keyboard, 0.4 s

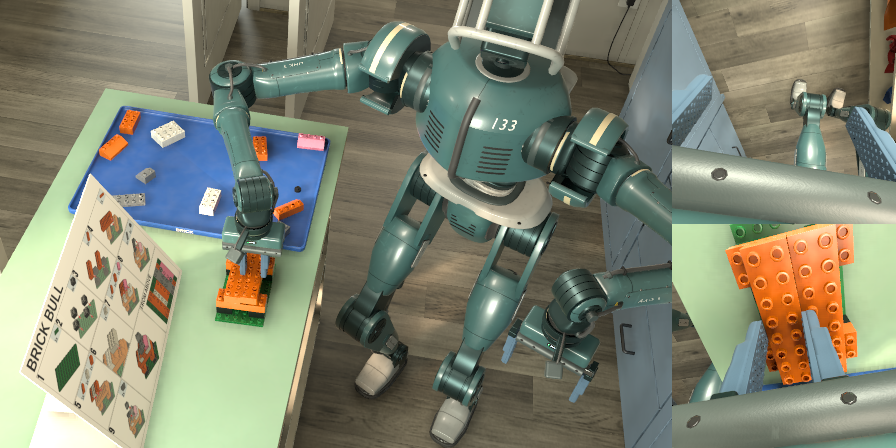R -66 1252 1019, 0 100 0, -99 0 11, 30. L 416 1114 717, 0 100 0, -83 0 56, 110. Base. Camera 1335, 6 74 68, 100 -8 0

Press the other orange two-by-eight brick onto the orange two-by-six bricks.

R> r3 j1 x17
